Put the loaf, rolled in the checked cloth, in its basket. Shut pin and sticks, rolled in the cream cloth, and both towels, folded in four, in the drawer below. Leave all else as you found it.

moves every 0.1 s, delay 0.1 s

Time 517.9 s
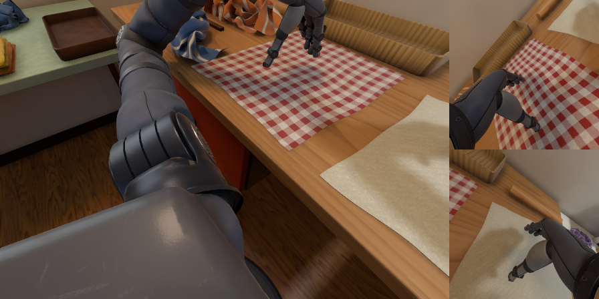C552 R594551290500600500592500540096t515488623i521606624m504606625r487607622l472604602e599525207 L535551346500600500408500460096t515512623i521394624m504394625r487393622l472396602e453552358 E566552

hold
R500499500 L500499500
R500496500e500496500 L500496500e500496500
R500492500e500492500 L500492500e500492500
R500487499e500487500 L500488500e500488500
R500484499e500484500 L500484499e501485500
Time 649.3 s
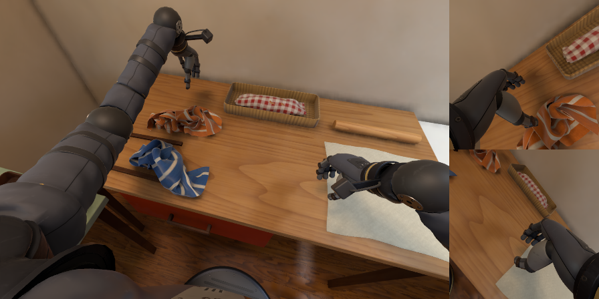C552 R565614304500600500489500599040t515519624i521574625m504575625r488575621l472577609e623599231 L470603407497599486481486403084t515503624i521404625m504404626r488403622l473404607e435581323 E515552

hold
hold
hold
L500500500
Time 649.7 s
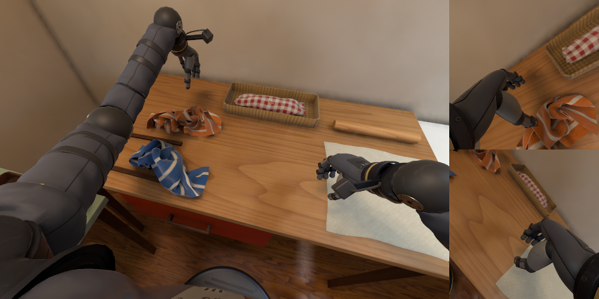C553 R565614304500600500489500599040t515519624i521574625m504575625r488575621l472577609e623599231 L470603407497599486481486403084t515503624i521404625m504404626r488403622l473404607e435581323 E515552

hold
hold
R504501503500501500500t500498500i500502500m500502500r500502500l500502500 L496500497
R510503507500502500500t500496500i500504500m500504500r500505500l500505500 L492500494501500500500t500499500r500501500
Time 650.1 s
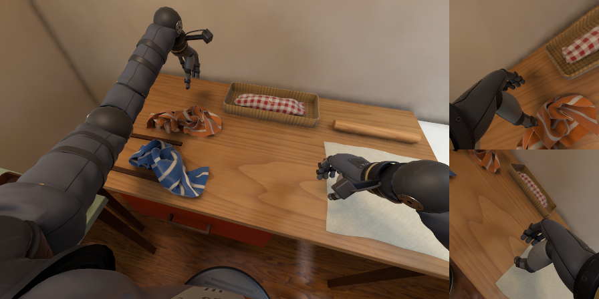C552 R565614304500600500489500599040t515519624i521574625m504575625r488575621l472577609e623599231 L470603407497599486481486403084t515503624i521404625m504404626r488403622l473404607e435581323 E515552

R516506511500504500500t500495500i500505500m500505500r500506500l500506500 L486501490
R520508513500505500500r500504500l500504500 L482501487501501500500t500499500
R522510515500505500500t500493500i500507500m500507500r500507500l500506500 L479502485502501499500i500501500m500501500
R523510516500506500500t500497500i500503500m500503500r500503500l500503500 L477503484t500499500i499500500m500499500l499499500
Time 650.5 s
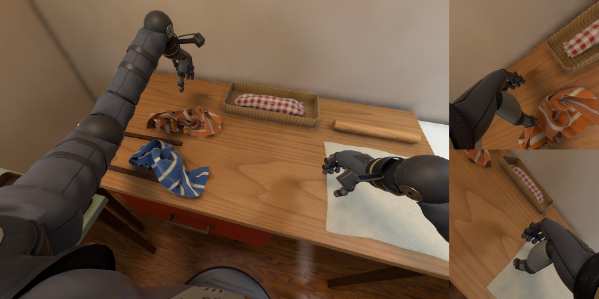C552 R573616309500600499495501600050t515514624i521580625m504580625r488581621l472583609e624598229 L464604403497599488480488403083t515502624i521404625m504404626r488404622l473404607e429585320 E515552

R521510515500506500500t500491500i500509500m500509500r500509500l501506500 L476504483501500499500i500501500m500501500
R519511514501506499500t500497500i500503500m500503500r500502500l500502500 L477504483502500500500i501500500m500499500r500501500
R517512513501506499500t500490500i500510500m500510500r500509500l501506499 L477505482502501500500t500495501i500503501m500501500
R515512512500506500500t500497500i500503500m500503500r500503500l500502499 L476505482501501499500t500499500i500502500m500502500r500502500l500501500
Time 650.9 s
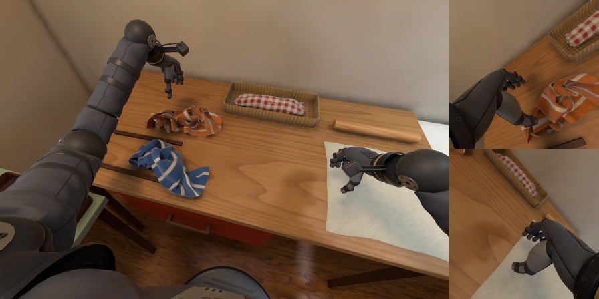C553 R581621315500600500504500600065t515507624i521587625m504587626r488588622l472589609e624598228 L454606396498600492480491402082t515501624i521405625m504404626r488404622l472404606e418591314 E515552

R513511511500506500500t500490500i500510500m500510500r500510500l500508497 L476505482501501499500t500496500m500501500
R511512510500505500500t500496500i500503500m500503500r500504500l500504499 L476506483502500500500t500500499m500503500r500502500
R510512509501504500500t500491500i500508500m500508500r500508500l500507497 L476507482502500500500t500497500m500501500l500501501
R509512509501504500500t500496500i500504500m500504500r500504500l500504498 L475508482502501499500t500492501i500504501m500504500r500503500l500502501
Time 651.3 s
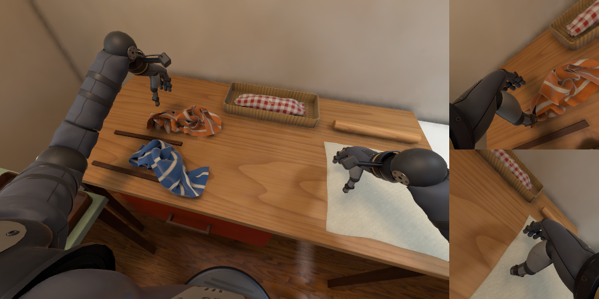C553 R587626320500600499512501599082t515498624i521596625m504596626r488596622l472596607e623600228 L444608388499600494479494402076t515498624i521407626m504406626r488406622l472405607e408595306 E515552

R508512508501504499500t501493499i500506499m500507499r500507500l499506497 L475509481502501499500t500498500i500501500m500500499
R507513507500503499500i500504499m500505499r500505500l499506497 L475511481502501499500t500495500i500502500m500501500r500503500l500503501
R505514506500503500500t500495499i500505499m500506500r500506500l499506497 L476512481503501499500t500503499m500503500
R503515504501503500500t500497499 L478512481t500499500i500499500m500502500r500504500l500504501
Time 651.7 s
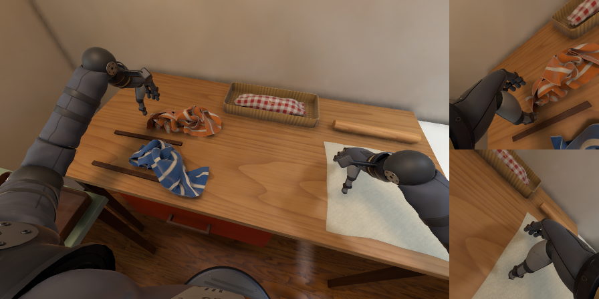C552 R590632323500600500517500599096t515490624i521603625m504603625r487604622l472602604e622602228 L434612381500600498477498403069t515492625i521409626m504408625r488410622l472408608e397598295 E515552

R501516501501502500500l500502499 L482513482501500500500t500493500i500503500m500503500
R501515500 L485514483t500497500m500505500r500504500l500504501
R501513500 L489513486
R500510500 L493509491i500504500m500504500
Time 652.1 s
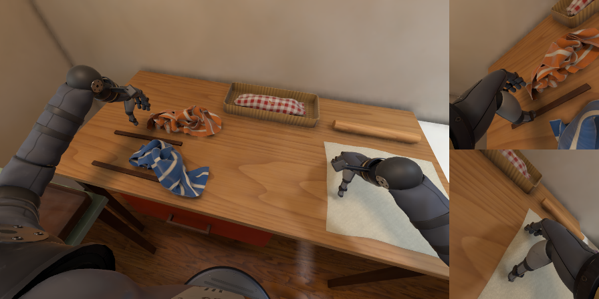C552 R591638324500600501519499598096t515488623i521606624m504606625r487607622l472604602e620604227 L426618373500600500477500403062t515489624i521412626m504413625r488414622l472412609e389599284 E515552

L496505495t500499500i500499500m500501500
Lt500495500i500501500m500501500
Lt500501500i500502500
Lt500497500i500502500m500502500
